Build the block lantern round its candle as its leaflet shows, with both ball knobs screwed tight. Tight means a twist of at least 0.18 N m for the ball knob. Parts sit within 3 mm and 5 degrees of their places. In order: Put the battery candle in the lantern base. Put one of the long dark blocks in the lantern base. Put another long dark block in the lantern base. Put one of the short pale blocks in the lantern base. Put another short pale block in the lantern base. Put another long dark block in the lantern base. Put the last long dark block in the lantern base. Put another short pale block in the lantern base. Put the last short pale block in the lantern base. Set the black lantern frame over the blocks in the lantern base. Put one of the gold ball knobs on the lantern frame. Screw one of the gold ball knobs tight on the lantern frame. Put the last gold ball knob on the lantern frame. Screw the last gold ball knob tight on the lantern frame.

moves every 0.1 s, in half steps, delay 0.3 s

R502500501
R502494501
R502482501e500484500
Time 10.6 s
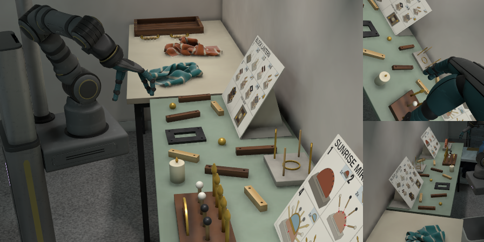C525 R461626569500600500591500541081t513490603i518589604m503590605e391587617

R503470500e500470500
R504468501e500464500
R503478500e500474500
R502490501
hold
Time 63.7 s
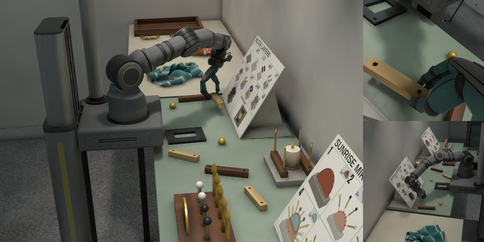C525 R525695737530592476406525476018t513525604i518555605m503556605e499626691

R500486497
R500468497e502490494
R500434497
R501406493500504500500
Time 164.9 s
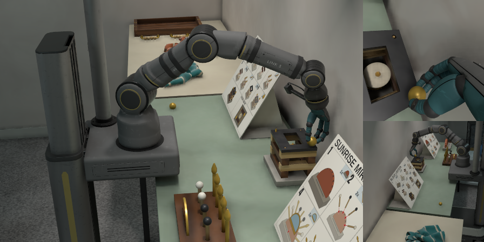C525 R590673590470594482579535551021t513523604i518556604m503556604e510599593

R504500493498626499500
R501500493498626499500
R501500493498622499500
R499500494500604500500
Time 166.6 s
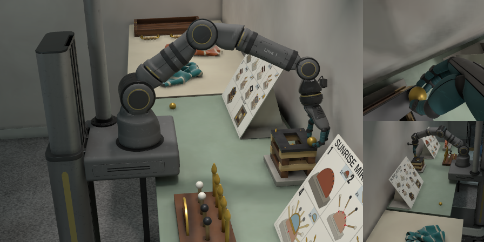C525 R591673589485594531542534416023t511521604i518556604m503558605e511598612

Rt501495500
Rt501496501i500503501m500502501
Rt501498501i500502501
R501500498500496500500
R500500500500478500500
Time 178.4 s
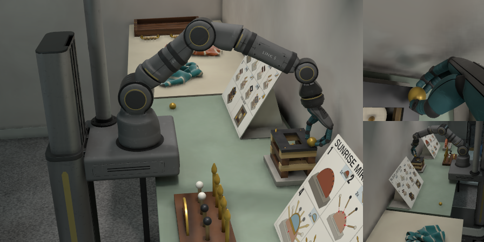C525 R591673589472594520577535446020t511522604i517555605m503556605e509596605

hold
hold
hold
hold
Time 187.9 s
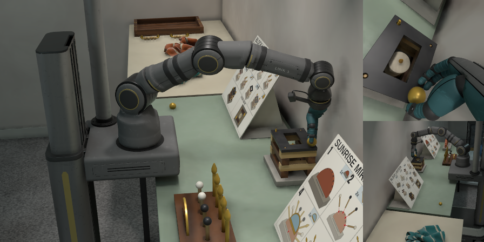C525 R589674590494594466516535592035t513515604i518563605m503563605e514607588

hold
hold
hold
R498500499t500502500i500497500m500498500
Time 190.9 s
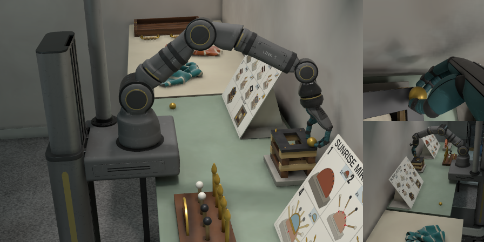C525 R591674589476594525565534433021t513523604i518555605m503556605e509596607

Rt502518494i500488496m500492497
Rt501513496i500492497m500494498
R499502502500500500500i499492498
hold
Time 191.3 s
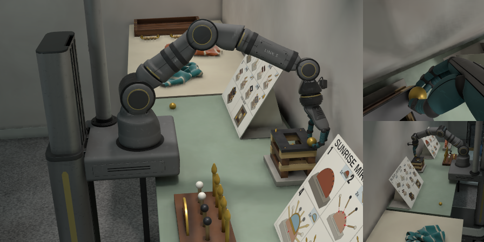C525 R591674589485594530542534416021t513522604i518555605m503556605e511598611

Rt502514496m501493498
Rt501512497i499493498m500495498
Rt500504499i500497499m500498499
Rt500499500i500501500m500501500
Rt500499500m500501500
Rt500498500i500502500m500502500
Rt500498500i500502500m500502500
Rt500495500i500505500m500505500
Ri500506500
hold
Ri500505500
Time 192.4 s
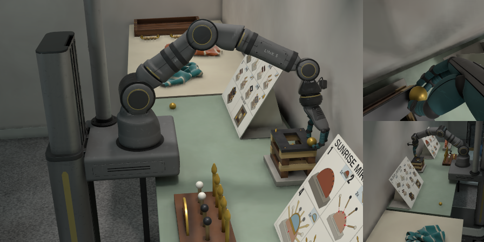C525 R590674589485594530542534416026t513520604i518558605m503559605e511598611

R501498498500496500500i500501500
R501498498500478500500
R502496501500454500500i500498500
R502498504500420500500
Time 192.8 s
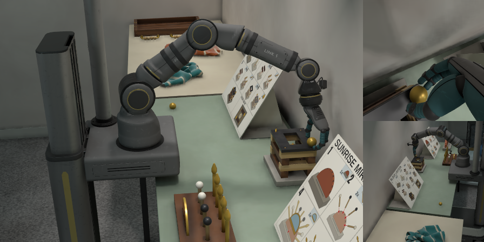C525 R590674589485594530542534416036t513516604i518564605m503563605e511598611

R503496505500394500500
R502498507500378500500
R502496507500372500500
R499498507500370500500
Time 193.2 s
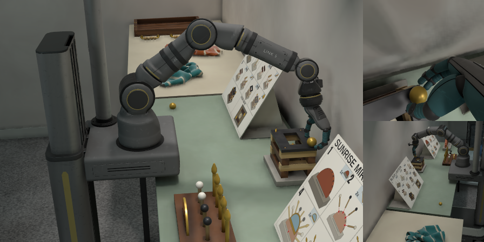C525 R590674589478594526560534428035t513515604i518563605m503564605e510596609

R498498506502368501500
R496498505502368501500
R495500506503368500500
R493500505501370498500
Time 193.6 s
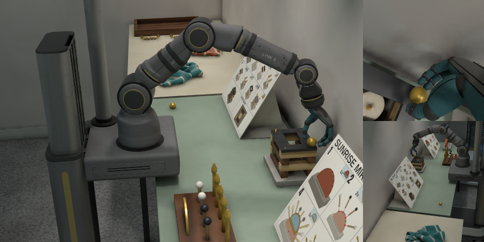C525 R590674590466594504593534487035t513515604i518563605m503564605e508595600

R493500502501370498500
R492500501500370500500
R492502501502372501500
R493502499500390500500
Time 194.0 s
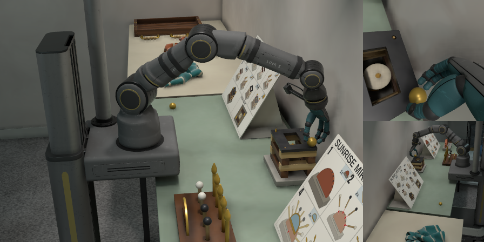C525 R590674590473594479575534557035t513515604i518563605m503564605e510599592

R494502498500414500500
R497502497500450500500
R498502499499476502500
hold
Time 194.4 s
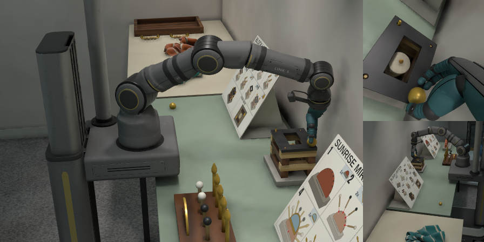C525 R589674590495594466516534593035t513515604i518563605m503564605e514607588

Ri500501500
hold
Rt500502500i500498500m500497500
Rt500508500i500492500m500492500
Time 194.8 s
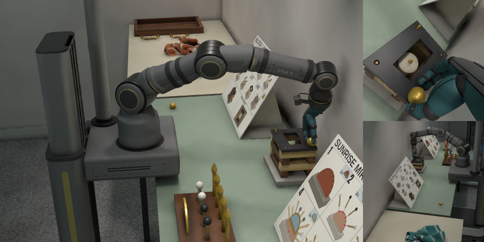C525 R589674590502594466495534594035t513515604i518562605m503564605e516609588

Rt500504500i500496500m500496500
Rt500506499i500497499
Rt501511498i500495499m501499499
Rt501510498i500496499
R502498501500504500500t500508498m500498499
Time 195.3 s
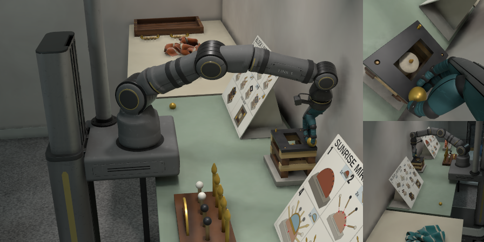C525 R589674590502594466495535594027t513519604i518558605m503559605e516609588

R502500501500522500500t500510498i499495499m500498500
R503500503500546500500t501512497i499493498m500497499
R506500502500580500500t501514496i499492498m500497499
R509500502500606500500t502515496i500492498
R510500500501624498500t502514496i500493498
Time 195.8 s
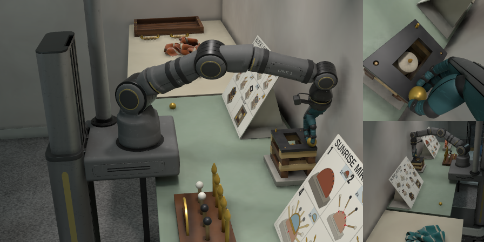C525 R589674590499594465501535594023t513521604i518556605m504557605e515609588

R510500498501628498500
R508500496501630498500t502516496i499492498
R508500494500630500500t502518495i499491497m500496499
R506500492500632500500t503519494i499490497
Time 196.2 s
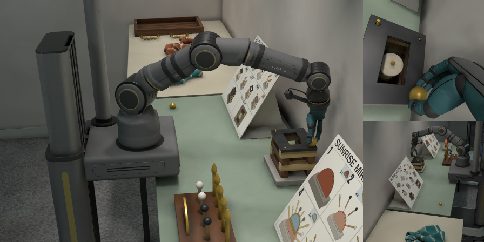C525 R589674590482594470548535581022t512522604i518556605m503557604e512603589

R505500491500632500500t503520494i499489497m500494499
R505500491498632499500
R502500491498630499500
R499500492498630499500
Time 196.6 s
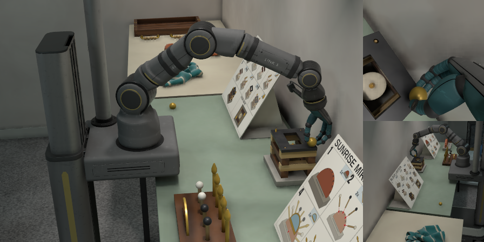C525 R590674590466594495593535515022t512522604i518555604m503557604e509597595

R498500490500628500500
R496500492500610500500
R497500495500586500500
R498500496499552502500t503516495i500490497m501495498
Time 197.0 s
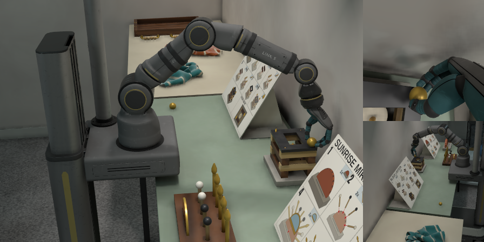C525 R591674589472594520577534446021t512523604i517556605m503557605e509595605

Rt503513497i500492498m501496499
Rt503515496i500490498m500495499
Rt503513497i499492498m500496499
hold
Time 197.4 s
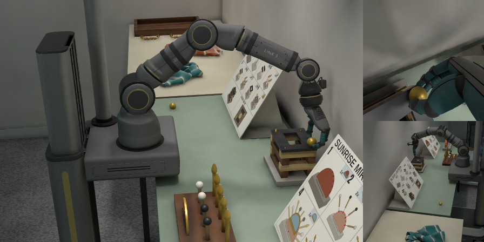C525 R591674589484594530544534417021t512523604i517556605m503557605e511598611

Rt502510497i500494498m500497499
Rt500504499i500498499m500499499
Rt500499500i501500500m500501500
Rt500499500i500501500m500501500
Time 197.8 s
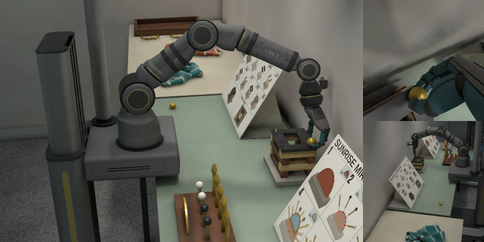C525 R591674589484594530542534416022t513522604i517556605m503557605e511598611

Rt500498500i500502500m500502500
Rt500498500i500502500m500503500
Rt500495500i500506500m500505500
Ri500505500
hold
Rt500499500
R500500500500496500500
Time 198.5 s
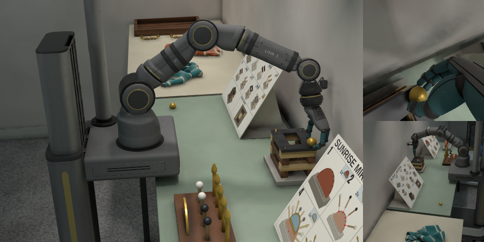C525 R591674589484594531542534416032t512517604i518561605m503562605e511598611

R500500500500478500500
R502498501500454500500
R503498503501420498500
R503496505501394498500
R502496507501378498500
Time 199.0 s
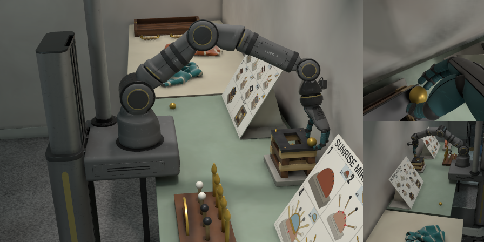C525 R591674589483594530545534417036t512515604i518563605m503563605e511598611

R501496508500372500500
R499498507500370500500
R498498506500368500500
R496500505500368500500
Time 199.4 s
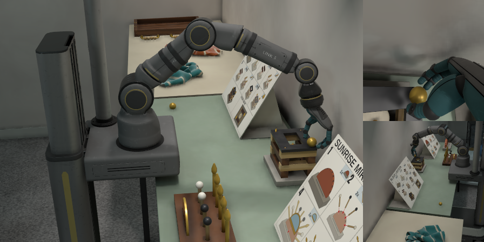C525 R590674589470594517581535453036t512515604i518563605m503564605e509595605

R495500506501368498500
R493500505503370500500
R492500504502370501500
R492500501502370501500
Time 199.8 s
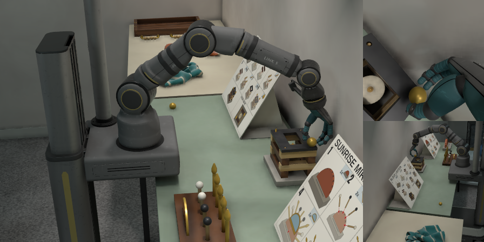C525 R590674590466594490591535524036t512515604i518563605m503564605e509597595

R492502501500372500500
R493502499500390500500
R494502498500416500500
R497502497500450500500
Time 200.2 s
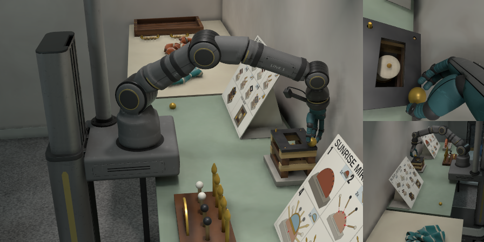C525 R589674590482594470547535581036t512515604i518563605m503564605e512603589

R498502499500476500500i499500500
hold
hold
Ri500501501
